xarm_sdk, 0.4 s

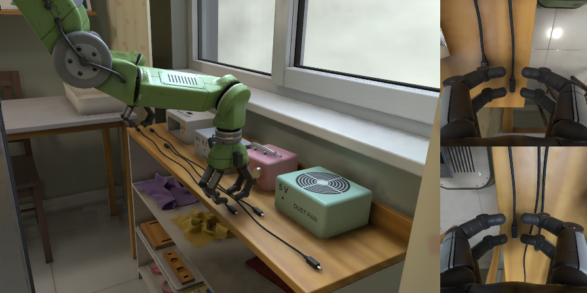R 380 -225 23, 0 0 -100, 100 1 0, 20, tips 18 -18 130, 18 18 131, -18 18 131, -18 -18 131. L 381 479 22, -1 0 -100, -100 0 1, 21, tips 18 18 130, 18 -18 131, -18 -18 131, -18 18 131. Base. Camera -24 -915 436, 46 83 -33, 88 -48 1
right.set_servo_cartesian([379.6, -225.1, 22.8, -180.0, -0.1, 90.8])
right.set_gripper_position(133)
right.move_thumb(18.4, -18.1, 130.1)
right.move_index(18.4, 17.7, 130.5)
right.move_middle(-18.4, 17.7, 130.5)
right.move_ring(-18.4, -17.7, 130.5)
left.set_servo_cartesian([380.8, 479.5, 22.4, 179.7, 0.0, -90.1])
left.set_gripper_position(138)
left.move_thumb(18.4, 18.2, 130.3)
left.move_index(18.4, -18.3, 130.5)
left.move_middle(-18.4, -18.3, 130.5)
left.move_ring(-18.4, 18.3, 130.5)
base.move(0.0, 0.0, 0.0)

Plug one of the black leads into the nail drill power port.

right.set_servo_cartesian([380.7, -225.4, 1.3, -179.9, 0.0, 90.0])
right.set_gripper_position(134)
right.move_thumb(18.4, -18.0, 130.1)
right.move_index(18.4, 17.9, 130.1)
right.move_middle(-18.4, 17.9, 130.1)
right.move_ring(-18.4, -17.9, 130.1)
left.set_servo_cartesian([379.9, 482.9, 10.6, 179.9, -0.3, -97.0])
left.set_gripper_position(140)
left.move_thumb(18.4, 17.4, 129.5)
left.move_index(18.4, -18.5, 130.6)
left.move_middle(-18.4, -18.5, 130.6)
left.move_ring(-18.4, 18.5, 130.6)
base.move(0.1, 0.0, 0.0)
